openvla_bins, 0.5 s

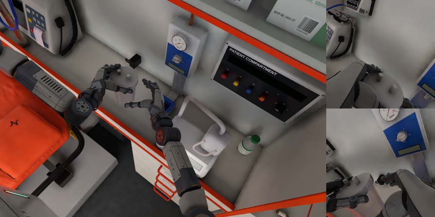R -95 -55 777, -82 -27 51, 51 -76 42, 96, tips 15 -12 123, 21 106 124, 4 106 125, -13 107 122, -28 104 102. L -140 -103 754, 68 -9 73, 46 83 -32, 93, tips 15 5 125, 21 -104 125, 4 -102 126, -13 -93 122, -28 -96 107. Camera 858, 7 -49 -87

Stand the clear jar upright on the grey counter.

101 112 138 124 125 129 255 128 128 128 128 128 128 128 128 128 128 128 128 128 128 128 128 128 128 128 128 128 209 128 128 128 128 128 128 128 128 128 128 128 128 128 128 128
